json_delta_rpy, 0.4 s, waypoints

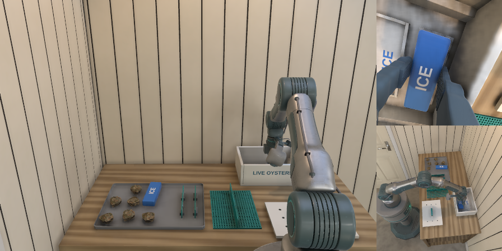R 683 172 47, -3 -4 -100, -94 -34 4, 49. Base. Camera -646 42 755, 87 35 -35, 37 -93 -2

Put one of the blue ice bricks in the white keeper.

{"arm": {"position": {"x": -1.4, "y": 4.0, "z": -8.1}, "rotation": {"roll": 0.5, "pitch": 0.2, "yaw": 0.0}, "grip": 0.44}}
